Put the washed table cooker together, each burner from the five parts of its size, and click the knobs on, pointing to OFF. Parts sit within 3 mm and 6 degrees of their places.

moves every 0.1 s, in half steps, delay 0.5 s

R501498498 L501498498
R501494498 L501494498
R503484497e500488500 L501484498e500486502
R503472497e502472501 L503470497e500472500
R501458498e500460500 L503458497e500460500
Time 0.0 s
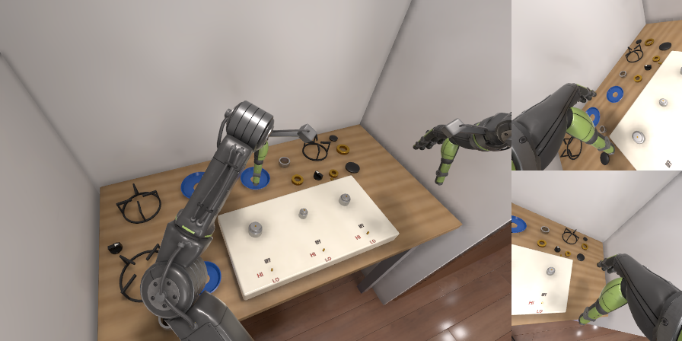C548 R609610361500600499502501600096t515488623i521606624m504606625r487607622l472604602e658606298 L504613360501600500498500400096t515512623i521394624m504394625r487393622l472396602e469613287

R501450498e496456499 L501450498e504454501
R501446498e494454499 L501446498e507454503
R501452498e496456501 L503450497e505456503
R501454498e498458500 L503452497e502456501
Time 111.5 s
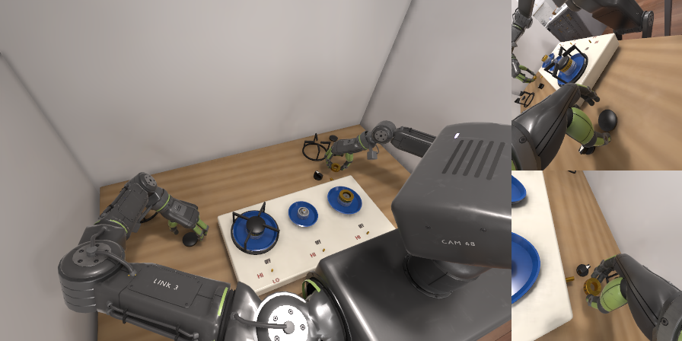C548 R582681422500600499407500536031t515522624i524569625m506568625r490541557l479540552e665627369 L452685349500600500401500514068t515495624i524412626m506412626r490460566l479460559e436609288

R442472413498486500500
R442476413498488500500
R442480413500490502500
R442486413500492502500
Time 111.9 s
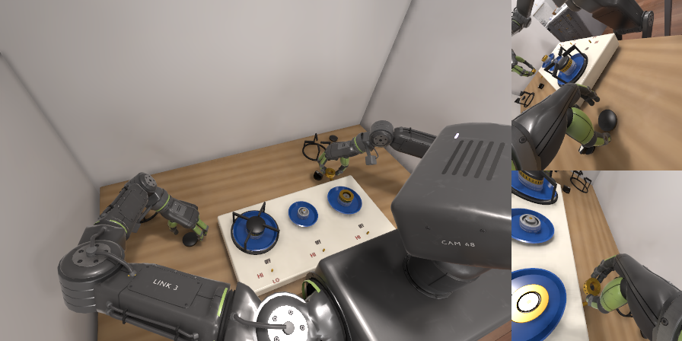C548 R571671405500600500404500529031t515522624i524569625m506568625r490542556l478541551e665625370 L452685349500600500401500514068t515495624i524412626m506412626r490460566l479460559e436609288

R445492414498492500500
R451502425498494500500
R461510439500496500500
R476516458
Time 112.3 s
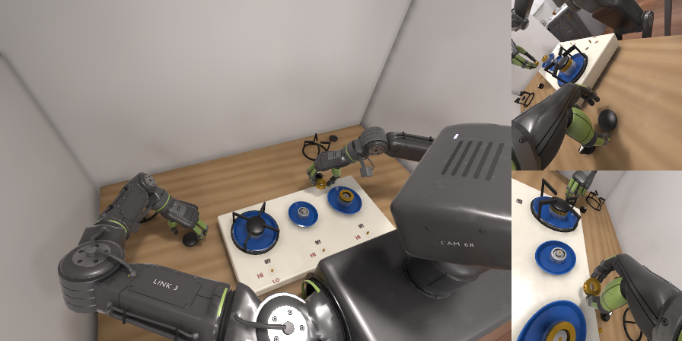C548 R560666389500600500402500521031t515522624i524569625m506568625r490543556l478541551e659624375 L452685349500600500401500514068t515495624i524412626m506412626r490460566l479460559e436609288

R489518478
R498512490
R503504497
R504500499
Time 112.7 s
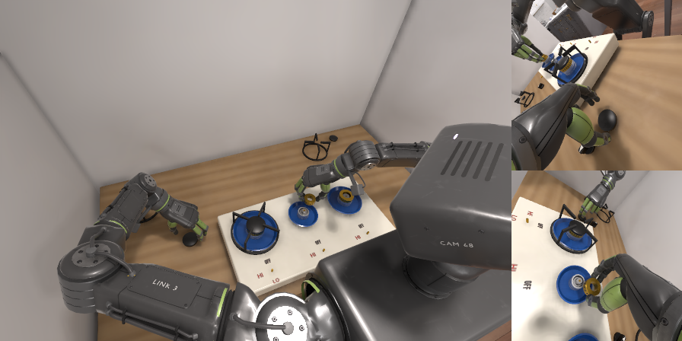C548 R547665371500600499401500515031t515522624i524569625m506568625r490543556l478541551e647627381 L452685349500600500401500514068t515495624i524412626m506412626r490460566l479460559e436609288

hold
hold
R502502501
R504506501t502515497
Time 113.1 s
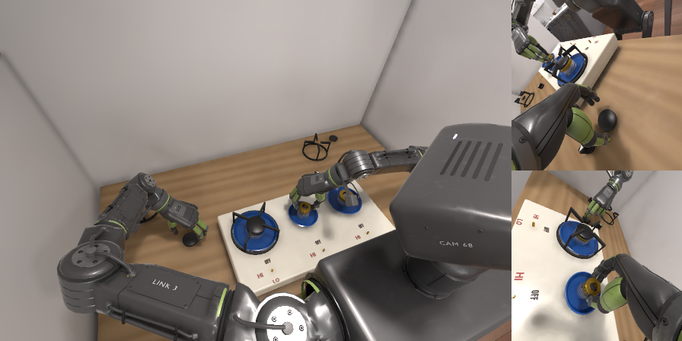C548 R543669366500600500401500514031t515522624i524569625m506568625r490543556l478541551e641630382 L452685349501600500401501514068t515495624i524412626m506412626r490460566l479460559e436609288

R504512501e506500499
R504516499
R502514500
R501510498
hold
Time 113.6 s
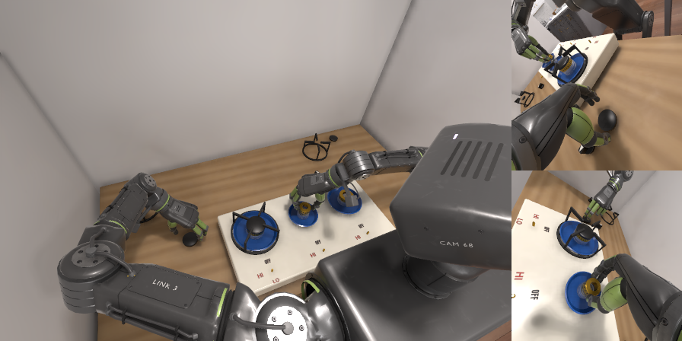C548 R544669366500600500401500514031t515522624i524569625m506568625r490543556l478541551e642630382 L452685349501600500401501514068t515495624i524412626m506412626r490460566l479460559e436609288

R502500500
hold
hold
Rt501511498i499494499m500496499 L502512500
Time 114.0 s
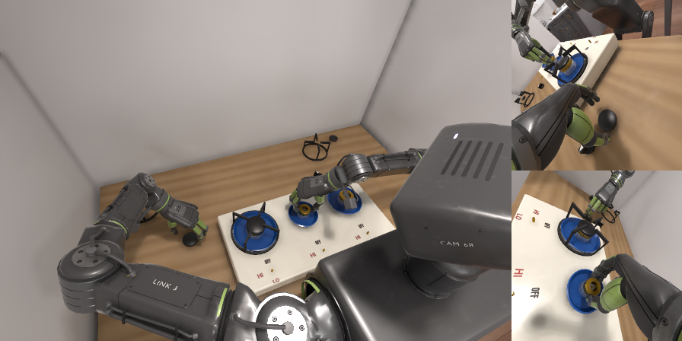C548 R544673366500600499401500514031t516523624i524569625m506568625r490543556l478541551e642631382 L452685349501600500401501514068t515495624i524412626m506412626r490460566l479460559e436609288

Rt500504500i500498500m500499500 L502526501
Rt500499500i500501500m500501500 L502532501e502510516
Rt500497500i500503500m500503500 L502530500500500502500t500493500i500505500m500506500
Rt500495500i500505500m500505500 L502522500t500487500i500511500m500512500
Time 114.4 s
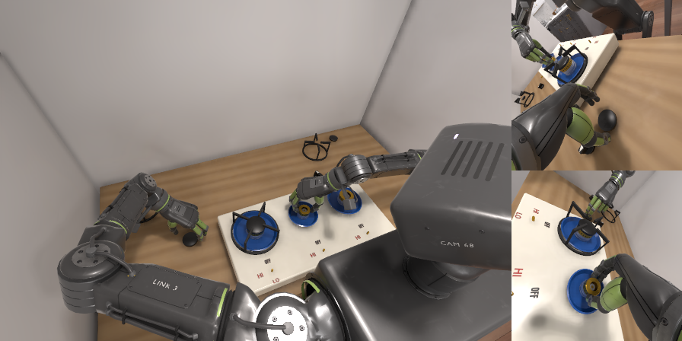C548 R544673366500600500401500514031t516522624i524569625m506568625r490543556l478541551e642632382 L452685349501600500401501514068t515495624i524412626m506412626r490460566l479460559e436609288

Rt500493500i500508500m500510500r500498504l500500503 L501512498i500511500m500512500
Rt500496500i500506500m500507500r500499503l500499503 Lt500489500i500512500m500511500
Rr500498507l501498506 Lt500502500i500506500
Rr500499504l500499504 L502498500t500499500i500501500m500502499
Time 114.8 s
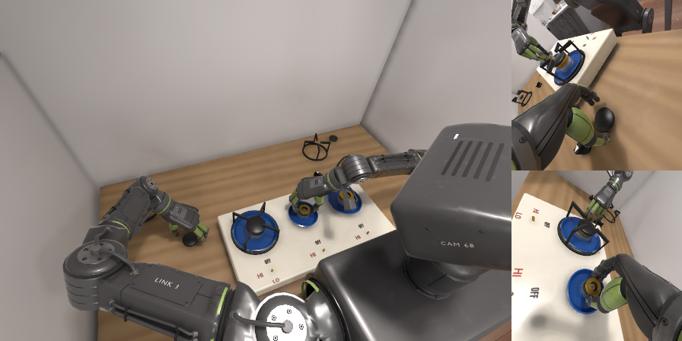C548 R544673366500600500401500514033t516521625i524570626m506569625r490543556l478541551e642632382 L452690349501600500401501514068t515495624i524412626m506412626r490460566l479460559e437611290

Rt500501500r500500504l500500503 Lt501492499i499502499m500503498r500500499l500500499
Rr500500502l500500502 Lt501484498i499503499m500504498r500500497l500500497
Rr500500502 Lt501484498i499505499
Rr500500502 Lt501485498i499508499m500508499r500500497
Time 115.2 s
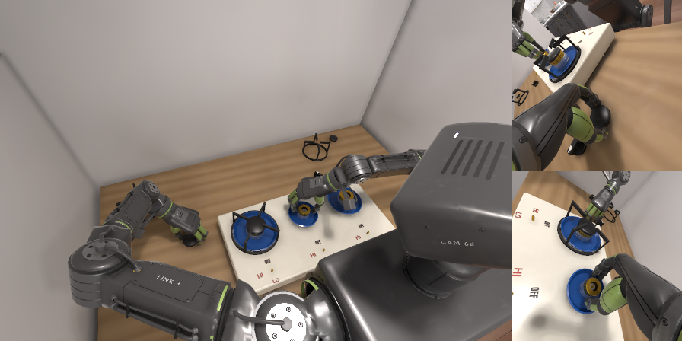C548 R544674366500600500401500514045t515516625i524576626m506576625r490542558l478541552e642632382 L452694349500600500401500514046t515484624i524423626m506423626r490460566l479460559e437612291

Rr500500502l501500501 Li499509499m500509498r500500497l501500498
R503496497r500499501 L501494498l501499498
R503486497r500499501 L501482498r500500497l501499498
R502472500 L502466500m500508498r500500497l500500498
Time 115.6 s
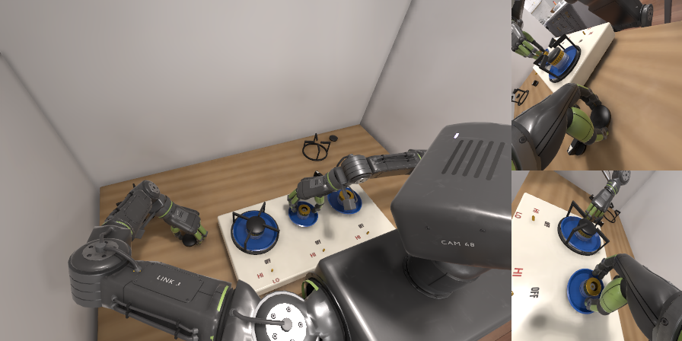C548 R544674366500600500401500514047t515515625i524578625m506578625r490541563l478540557e642632382 L452694349500600500401500514045t515485624i524425626m506425625r490460565l479460559e437612291

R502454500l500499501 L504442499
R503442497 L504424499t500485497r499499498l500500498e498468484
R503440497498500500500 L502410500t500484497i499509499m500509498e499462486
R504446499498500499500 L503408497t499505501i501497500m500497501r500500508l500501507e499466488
